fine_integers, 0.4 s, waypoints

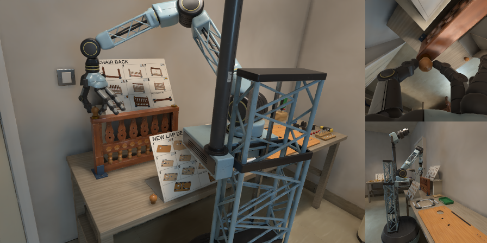R 432 571 1091, 0 0 -100, -61 -79 0, 32, tips 0 -30 176, 30 125 157, 0 25 178, -30 124 157. Base. Camera -725 641 1469, 85 -38 -35, -39 -92 6
43216,57145,109139,29715,-10108,36,3230,0,-3029,17626,3034,12468,15661,0,2531,17836,-3034,12432,15694,0,0,0

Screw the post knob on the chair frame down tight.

43136,57131,109127,24546,-19539,5,1320,0,-1496,17100,3034,11405,16517,0,319,16970,-3034,11376,16554,1,1,-1
